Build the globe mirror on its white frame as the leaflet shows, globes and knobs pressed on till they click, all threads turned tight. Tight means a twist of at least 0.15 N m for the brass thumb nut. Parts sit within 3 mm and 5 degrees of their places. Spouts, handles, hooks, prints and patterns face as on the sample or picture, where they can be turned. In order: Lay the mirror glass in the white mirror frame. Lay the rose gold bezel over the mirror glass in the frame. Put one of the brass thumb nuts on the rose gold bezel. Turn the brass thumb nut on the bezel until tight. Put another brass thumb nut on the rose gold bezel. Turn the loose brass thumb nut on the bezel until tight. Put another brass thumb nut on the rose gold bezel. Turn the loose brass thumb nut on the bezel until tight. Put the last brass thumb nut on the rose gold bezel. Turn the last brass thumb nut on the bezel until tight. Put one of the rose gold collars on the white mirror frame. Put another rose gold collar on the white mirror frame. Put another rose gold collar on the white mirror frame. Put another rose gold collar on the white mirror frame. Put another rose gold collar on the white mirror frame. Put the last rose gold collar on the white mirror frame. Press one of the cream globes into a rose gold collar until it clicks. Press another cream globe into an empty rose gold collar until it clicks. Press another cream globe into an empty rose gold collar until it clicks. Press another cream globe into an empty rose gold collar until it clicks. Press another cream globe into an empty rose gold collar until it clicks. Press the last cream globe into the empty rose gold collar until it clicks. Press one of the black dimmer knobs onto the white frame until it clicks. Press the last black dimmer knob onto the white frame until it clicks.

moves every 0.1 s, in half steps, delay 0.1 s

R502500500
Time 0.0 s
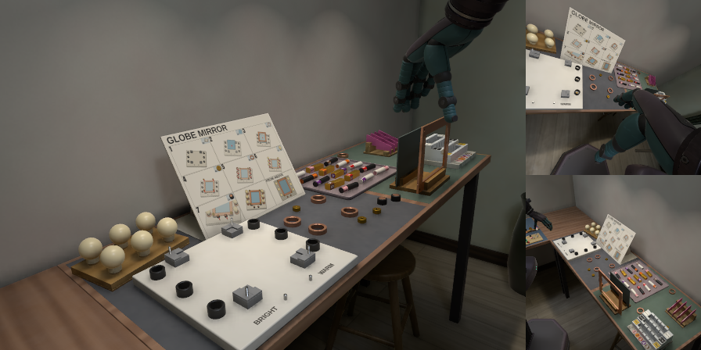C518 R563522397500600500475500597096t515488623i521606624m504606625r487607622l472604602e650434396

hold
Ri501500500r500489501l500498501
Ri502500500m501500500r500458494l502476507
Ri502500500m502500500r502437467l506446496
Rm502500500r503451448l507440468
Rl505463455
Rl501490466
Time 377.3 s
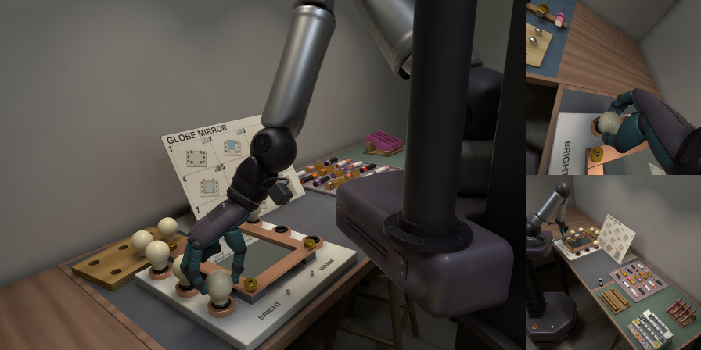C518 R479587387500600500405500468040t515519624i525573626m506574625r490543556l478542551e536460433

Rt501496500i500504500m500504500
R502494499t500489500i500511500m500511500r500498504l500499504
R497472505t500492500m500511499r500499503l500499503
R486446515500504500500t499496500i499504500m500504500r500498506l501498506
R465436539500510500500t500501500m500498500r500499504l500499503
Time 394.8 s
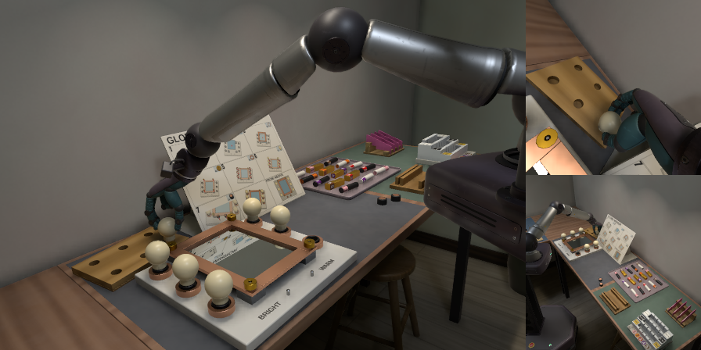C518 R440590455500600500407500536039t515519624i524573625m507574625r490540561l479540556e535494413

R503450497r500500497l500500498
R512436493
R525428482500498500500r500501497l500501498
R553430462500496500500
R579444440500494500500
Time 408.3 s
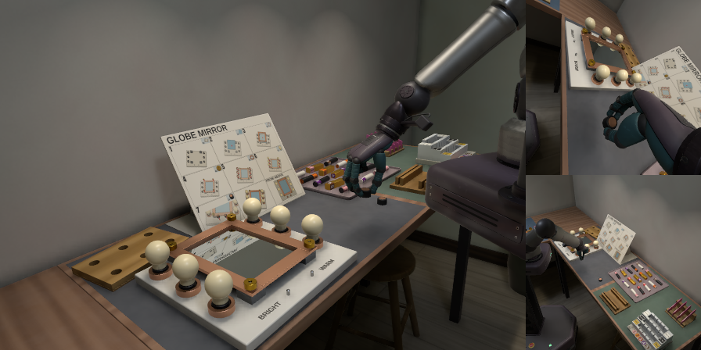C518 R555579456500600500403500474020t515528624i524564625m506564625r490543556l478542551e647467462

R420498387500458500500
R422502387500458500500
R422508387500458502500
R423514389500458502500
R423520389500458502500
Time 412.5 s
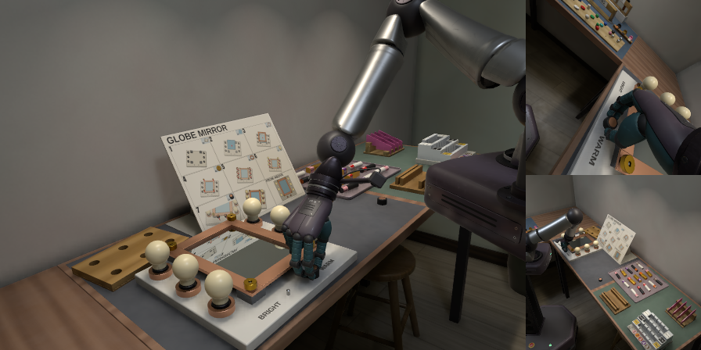C518 R521597409500600500437500422023t514527624i523564625m506565626r490543556l478542551e584482471

R502494499
R502486500
R500478500t501500500i500501500m500501500r500498504l500498504
R500474500t501500500i500501500l500499503
R500478500r500498506l501498505
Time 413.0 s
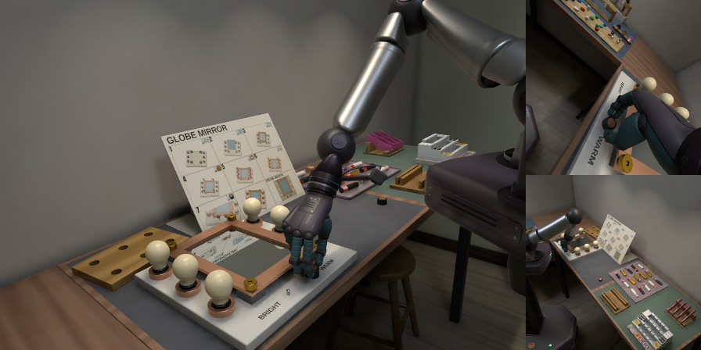C518 R521595409500600500437500422029t514524624i523568625m506569626r490542558l478541553e585480470

Rm500500499l500500503
Rr500500504l500500503
R502496499r500500502l500500502
Rr500500502
Rr500500502l501500501
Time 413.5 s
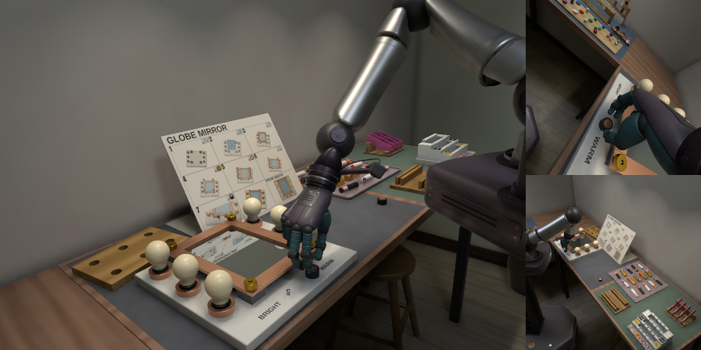C518 R521593409500600500437500422030t514524624i523569625m506569625r490541565l478540558e586479470

Rt501505500i500496500m500496500l501499502
hold
R502498499t500505500i500495500m500496500
Rt500504500i500495500m500496500
Rt500504500i500495500m500496500
R502500499t500504500i500495500m500496500
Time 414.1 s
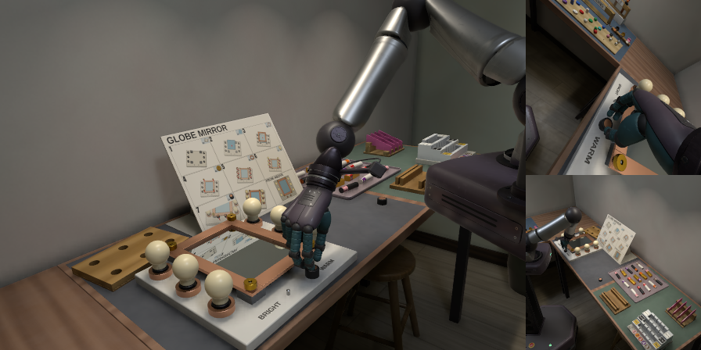C518 R521593409500600500437500422017t515531624i524562625m506563625r490541566l479539560e586479470

Rt500504500i500495500m500496500
Rt500504500i500495500m500496500
Rt500504500i500495500m500495500
R500504498t500504500i500495500m500495500
R500512498t500504500i500495500m500495500
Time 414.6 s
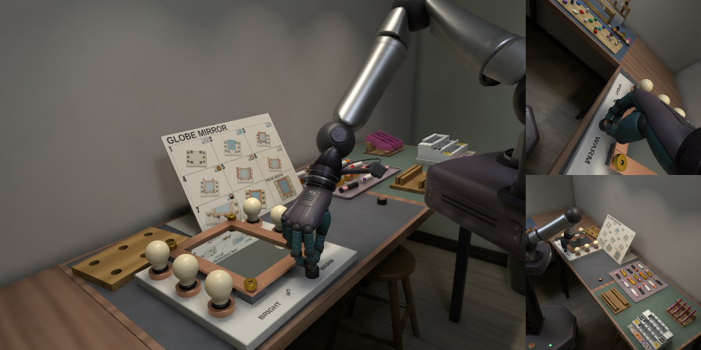C518 R521593409500600500437500422003t515537624i524554626m506556625r490541566l479539560e586479470

R502518499t500504500m500495500
R502522499t500504500
R502530500t500508497i499496498m500497498l500500499
R502536500t501517494i498492497m499494497r500500497l500500498
R502536500t502524490i497490495m499491495l501500497
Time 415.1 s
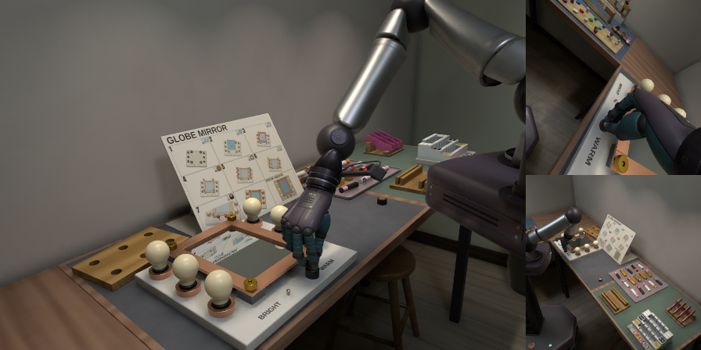C518 R521594409499600500437500423000t515539625i524550625m506549624r490541565l479539559e585480470

Ri497490496r500500497
Rr500500497l501501497
Rr500500497
Rr500500497l500500498
Rr500500497l500500498
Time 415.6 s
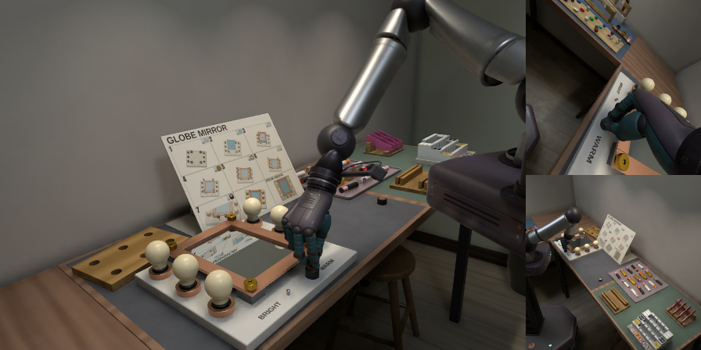C518 R522594409500600501437500423000t515541624i523548625m505547623r490541560l479540555e584479470

R500522498t502518492i499495497m500498498r500500499
R500502498t501504497i501509501m501508501r500500502l500500501
R500492498t500488500i503520502m501516502r499501505l500500505
Rt500482501i501518501m500520502r500500505
R501490496t500482502i501518501m500516502r500500504
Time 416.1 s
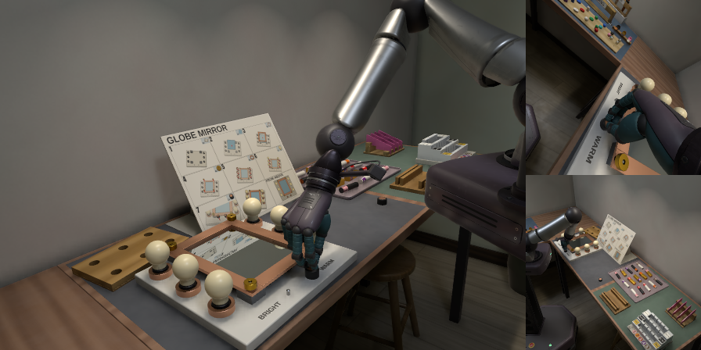C518 R521594409500600500437500422022t515528624i525565626m506565625r490541564l479539558e585479470

Rt500491501i499510500m500509501l500500502
Rt500497500i499504500r500500502
hold
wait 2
R502504499
R502512499
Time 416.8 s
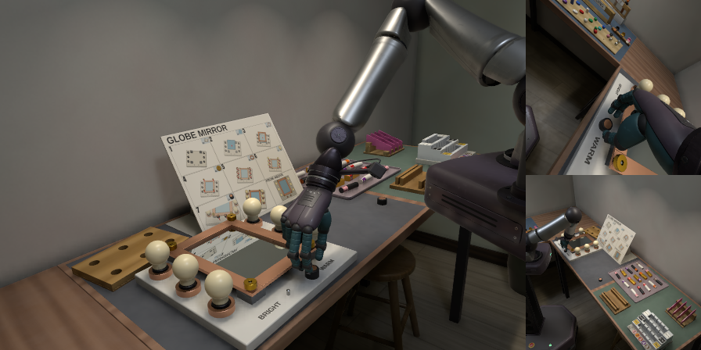C518 R521593409500600500437500422033t515523624i523571625m506571625r490540566l478539559e586479470

R502522499
R502526499
R502522499
R502514500
hold
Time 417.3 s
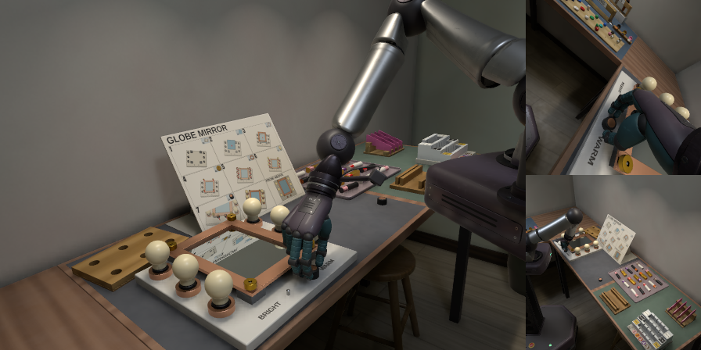C518 R521597409500600500437500422033t515523624i523571625m506571625r490540566l478539559e584482471

hold
hold
Rt500506500i500495500m500495500
R502498499
Rt500506500i500495500m500495500
Rt500502500i500495500m500495500
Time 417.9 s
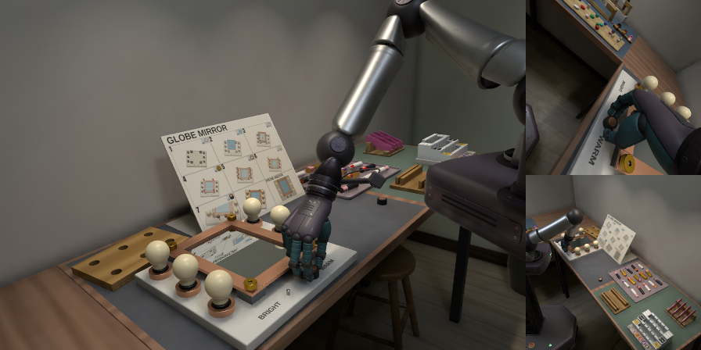C518 R521598409500600500437500422024t515527625i523566626m506566626r490540566l478539559e584482471

Rt500499500i500495500m500499500
Rt500505499i500498499m500497499
R502500499t501515496i499495498m500493497r500500497l501500498
Rt502523493i499491497m499490496
R500496498t502518495i499492498m499492497r500500497l501500497
R500492498i499491498m500491497r500500497
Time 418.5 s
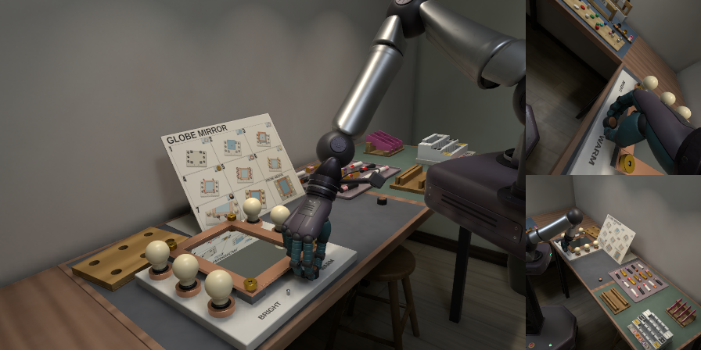C518 R521598409500600500437500422020t515529624i524564625m506565625r490540563l479539557e584482471

Rt502518494m500491496r500500497l500500498
Rt502520494i498491497m500490496r500500497l500500498
Rt502522492i498490496m500489495r500500497l500500498
Rt502524491i498488496m500488495l500501498
Rr500501497l500501498
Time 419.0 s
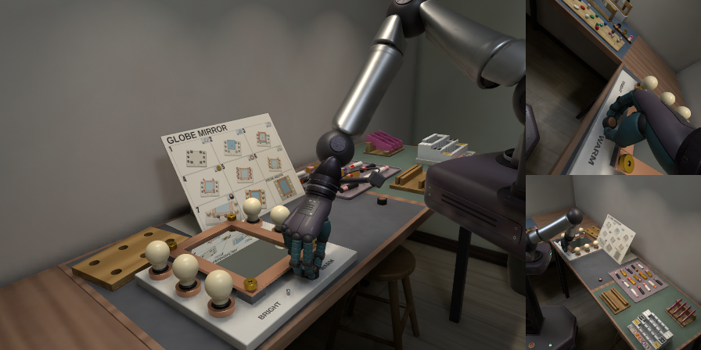C518 R521597409500600500437500422020t515529624i524564625m507565625r491540559l479540553e584482471

Rl500501498
Rt501512497i499494499m499494498r500500499l500500499
R503496497t500499500i499500500m499500500r500499502l500499501
Rt500498500i500502500m500502500
R502498499t500497500i500504500m501504500r500500501
R507484504t500493500i500509500m501509500r500500502l500500502
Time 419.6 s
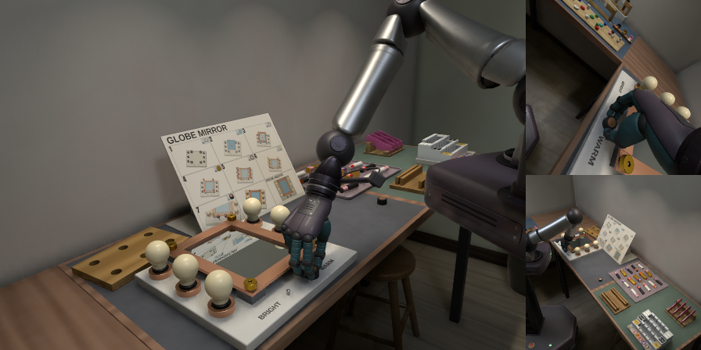C518 R521597409500600500437500422026t515526625i524566626m506567626r491540559l478540553e584482471

R516460510t500492500m500507500r500500503
R539444526t500495500r500500504
R567444546t500499500r499501503l500500502
R591456565r499501503
R604472576r500500502
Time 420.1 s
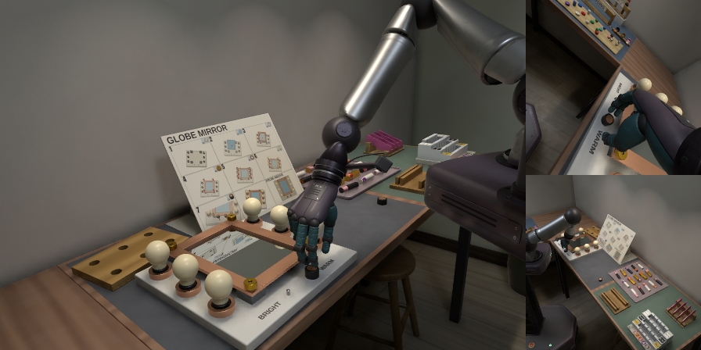C518 R530588416499600500437500423039t515520625i524574626m507574626r490541564l478540556e600477474

R607486583500502500500r500500502l500500502
R605496589500508498500
R599500596500518498500r500500501
R594502600500530498500l501500501
R587502603500540500500
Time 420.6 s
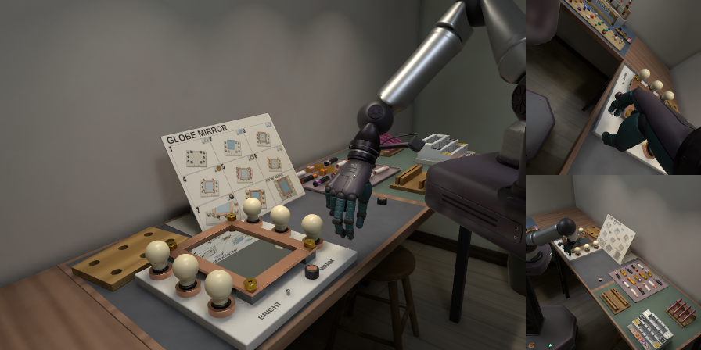C518 R551587435500600500430500428039t515520625i524574626m507574626r490540566l478540558e633479475

R583504604500546500500
R578506607500548500500l500499501
R575506610500548498500
R572508613500548498500
R567508616500548500500
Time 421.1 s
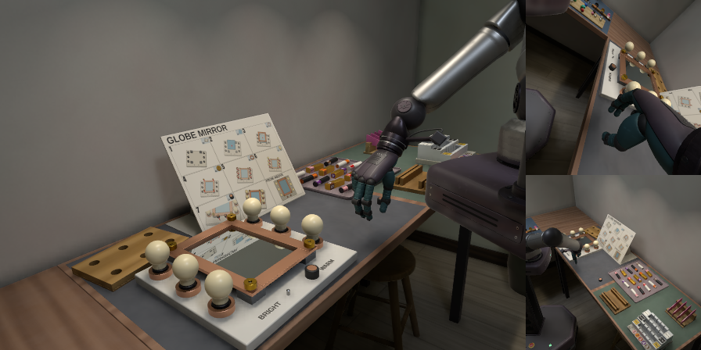C518 R565588455500600500412500452039t515520625i524574626m507574626r490540566l478539560e657479466

R563510617500548500500
R558510620500550500500
R551512623502550499500
R544514625502548499500
R538516625502548500500
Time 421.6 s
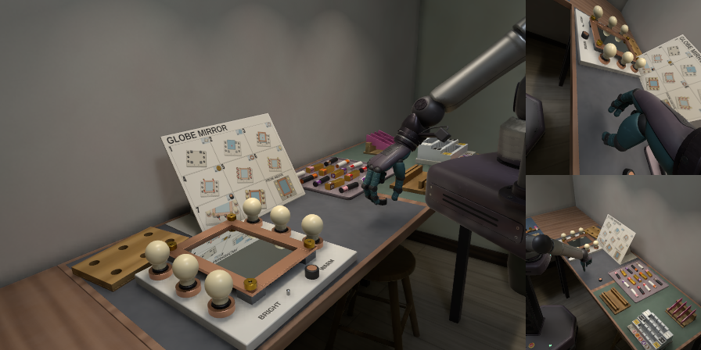C518 R577590480500600500401500486039t515520625i524574626m507574626r490540566l478539560e666482461

R534520626500548500500
R528528615500544500500
R521538596500534498500
R514536566502522499500
R507524537
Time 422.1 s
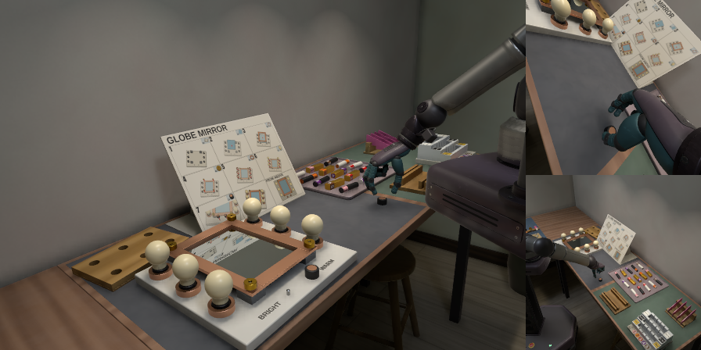C518 R584597505500600499401500517039t515520625i524574626m507574626r490540566l478539560e665487465

R504510516502504500500
hold
hold
hold
hold
hold
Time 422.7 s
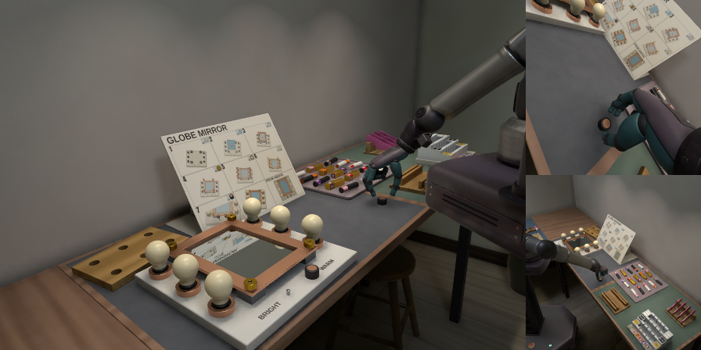C518 R584598508500600500402500519039t515520625i524574626m507574626r490540566l478539560e665489466

R499498496
R497498495
hold
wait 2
R499512498
R499526498
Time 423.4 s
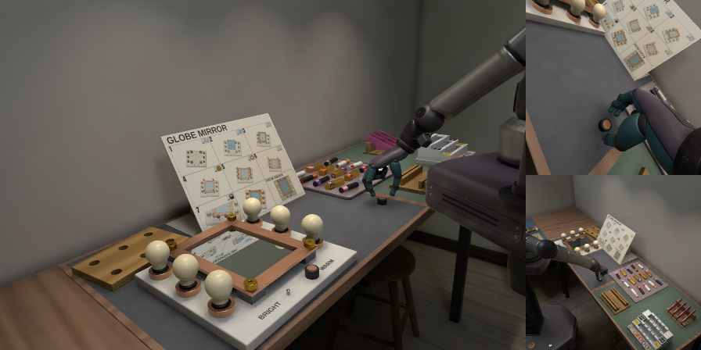C518 R584598507500600500402500519039t515520625i524574626m507574626r490540566l478539560e665489466

R499532498
R499528498
hold
R500508498
R500502498
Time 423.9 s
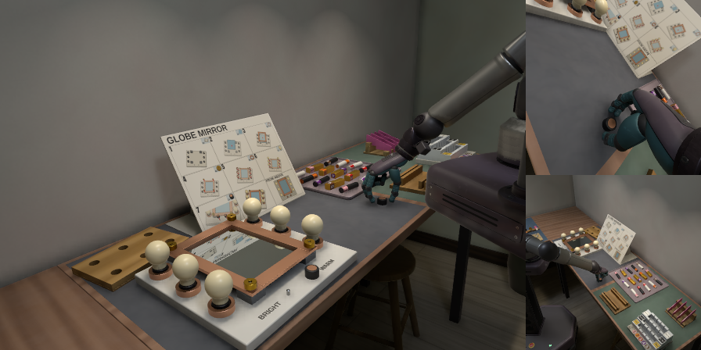C518 R584603507500600500402500519039t515520625i524574626m507574626r490540566l478539560e665492468

hold
hold
R502498500t500506500i500494500m500494500
R504498501
Rt500505500i500494500m500494500
Rt500505500i500494500m500494500
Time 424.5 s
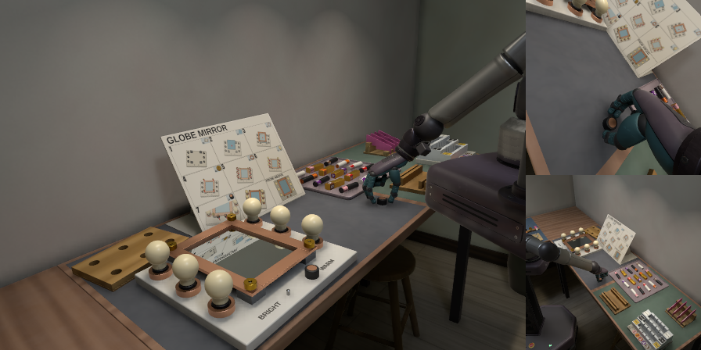C518 R584603507500600500402500519028t515525625i524568626m506568626r490540566l478539560e665493468

Rt500505500i500494500m500494500
Rt500505500i500493500m500494500
Rt500505499i499497499m500497499
Rt501513496i499495498m499495497r500500498l501501498
Rt502521493i498492496m499492495r500500497
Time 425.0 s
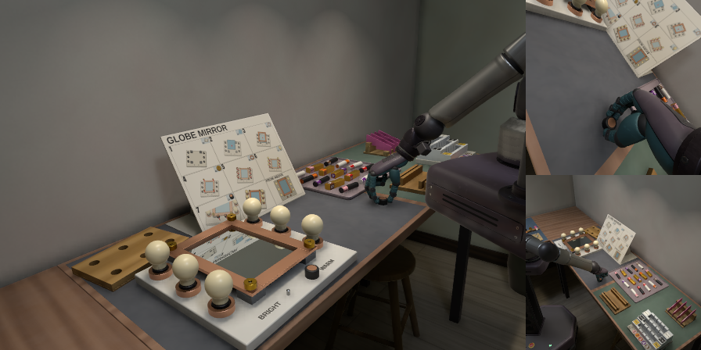C518 R584603507500600500402500519021t515527625i524564626m506564626r490540566l479539559e665493468

R499494498t502521493i498490497m499491496r500500497l501500497
R493472488500496500500t502521494i498489497m500490496r500500497l501500497
R484444475500492500500r500500497
R468424448500484500500r500500497l500500498
R451418426500476500500r500500497l500500498
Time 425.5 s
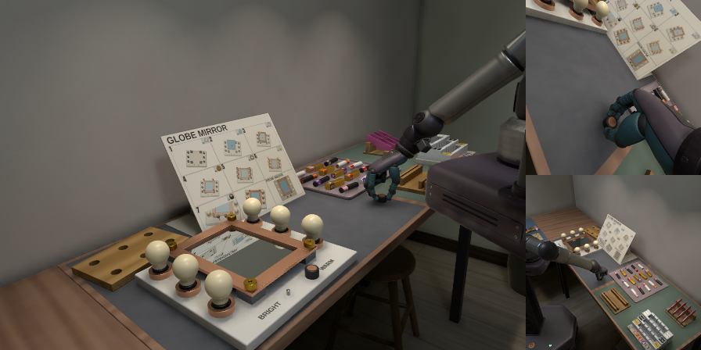C518 R583598505500600500401500516020t515529624i524564626m506564625r490540561l479539555e665487465

R436426403500470500500
R428436393500468500500t501520493r500501497l500501498
R426446386500468500500
R425454382500468500500
R424460379500468500500r499501499l500501499
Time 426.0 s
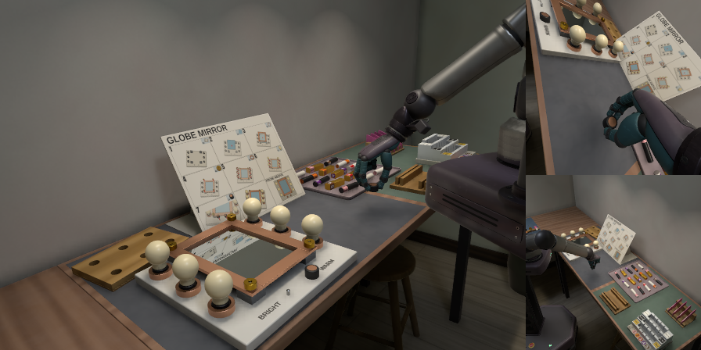C518 R569584485500600501400500495020t515529624i524564626m506564625r490541557l479540552e657475463

R422468379498468500500
R420472378498468500500
R420478378500468500500r500501499l500501499
R420480376500468502500
R422484377500468502500
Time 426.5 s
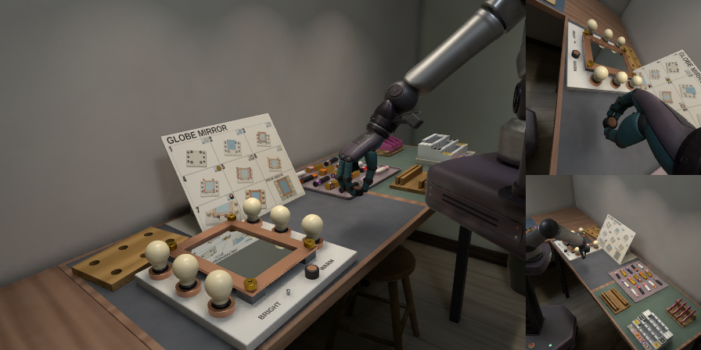C518 R552578461501600500404501472020t515529624i524564626m506564625r490542556l478542551e642467465

R422488377500468502500
R420492376500468500500
R421496374500468500500
R420500376500468500500
R422504377500468502500
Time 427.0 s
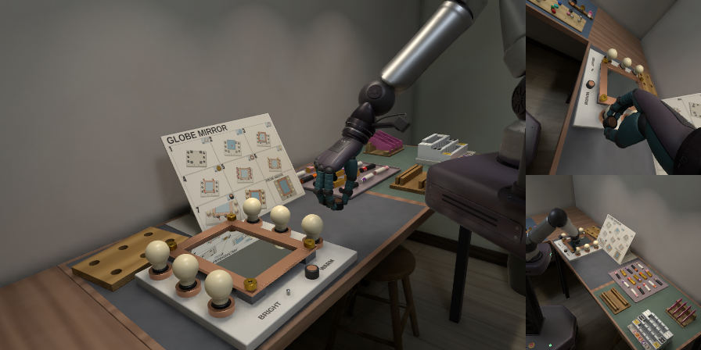C518 R534576433500600501414501449020t515529624i524564626m506564625r490542556l478542551e617464466

R422510377500468502500
R422518377500470502500
R424526379500468500500
R425536382500468500500
R431548389500470500500
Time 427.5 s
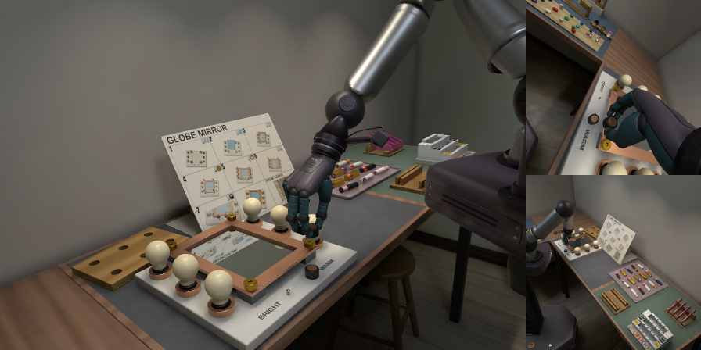C518 R517581408500600500428501431020t515529624i524564626m506564625r490542556l478542551e588467462

R445560409500476502500
R461566434500482502500
R481550462
hold
R500508494
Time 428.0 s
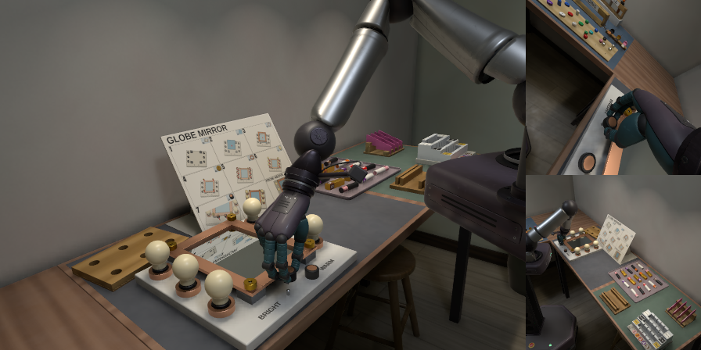C518 R509591395500600500437500422020t515529624i524564626m506564625r490542556l478542551e570476458

hold
hold
hold
hold
hold
R504498499
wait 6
R504508501
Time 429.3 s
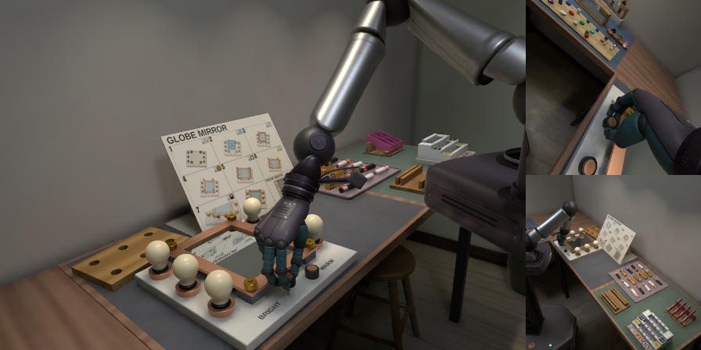C518 R509592395500600500437500422020t515529624i524564626m506564625r490542556l478542551e570476458

R504516501
R504520501
R502518499
R502518499
R502518499
